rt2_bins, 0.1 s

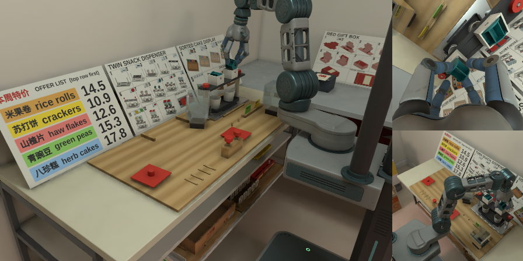R 591 -202 234, 15 0 -99, 99 -1 15, 36, tips 0 -27 158, 39 0 157, 0 28 159, -39 0 158. Base. Camera -133 1082 607, 52 -72 -45, -81 -59 2

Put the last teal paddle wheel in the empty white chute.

0 129 128 126 129 131 128 221 128 128 128 128 128 128 128 128 128 128 128 128 128 128 128
